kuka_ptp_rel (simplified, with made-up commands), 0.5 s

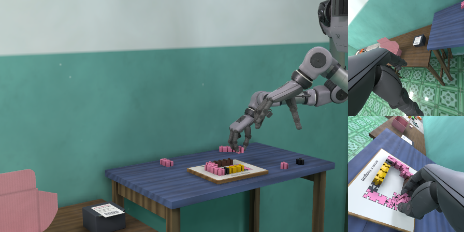R joints -18 19 108 28 -54 -17, 377 -325 91, 0 0 -100, 94 33 0, 18, tips 15 31 124, 22 65 125, 5 64 125, -12 43 56, -28 40 51. L joints -7 23 140 26 -91 2, 393 287 310, 2 2 -100, -95 32 -1, 96, tips 15 12 123, 26 -105 124, 5 -106 125, -16 -106 122, -40 -102 103. Torso joints 728. Base. Camera 820 1786 611, -8 -98 -18, -100 8 -1

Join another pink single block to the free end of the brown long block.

R: PTP_REL {A1 6.85, A2 -1.98, A3 -7.62, A4 5.60, A5 -2.31, A6 -12.34}
R: GRIP(3.1)
R: SET_thumb({thumb_x -0.4, thumb_y -7.0, thumb_z 4.9})
R: SET_index({index_x 0.5, index_y 3.5, index_z 1.8})
R: SET_middle({middle_x 0.0, middle_y 3.5, middle_z 1.9})
